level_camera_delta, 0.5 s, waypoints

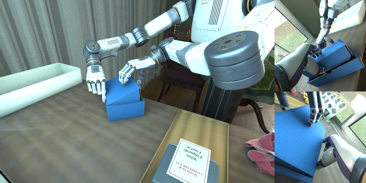R -151 320 558, 9 99 -11, 29 -13 -95, 69, tips 14 -10 124, 15 103 124, 6 44 74, -10 40 66, -21 39 59. L -30 257 570, -35 93 -11, 89 37 27, 48, tips 15 -16 124, 21 -79 125, 4 -79 125, -13 -79 122, -28 -81 109. Camera 1099, 1 47 88, 100 -2 0

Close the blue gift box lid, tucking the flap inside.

R500501500500500500501t503500500i501500500m500500500r500500500l500500500 L502507501500500499497t501496500i500501500m499500500r500500500l500501500
